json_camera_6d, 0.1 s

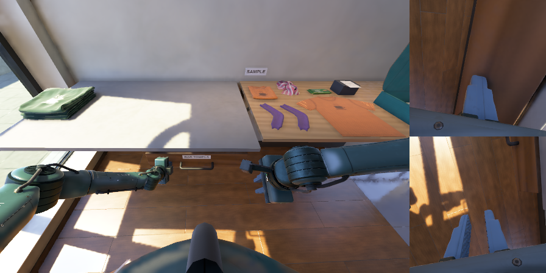R 165 149 476, -10 45 89, 0 -89 45, 21. L -177 139 789, 12 -11 99, 0 -99 -11, 0. Base. Head 0 41. Camera 1337, 0 -75 -66
{"right": {"position": [0.165, 0.149, 0.476], "rotation": [-0.995, -0.041, -0.086, -0.002, -0.891, 0.454], "gripper": 0.021}, "left": {"position": [-0.177, 0.139, 0.789], "rotation": [-0.993, -0.010, 0.117, -0.003, -0.994, -0.108], "gripper": 0.000}, "base": [0.000, 0.000, 0.000], "head": [-0.001, 0.722]}

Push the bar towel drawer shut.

{"right": {"position": [0.165, 0.149, 0.476], "rotation": [-0.995, -0.041, -0.086, -0.002, -0.891, 0.454], "gripper": 0.021}, "left": {"position": [-0.179, 0.136, 0.792], "rotation": [-0.994, -0.008, 0.112, -0.004, -0.994, -0.110], "gripper": 0.000}, "base": [0.000, 0.000, 0.000], "head": [-0.001, 0.723]}
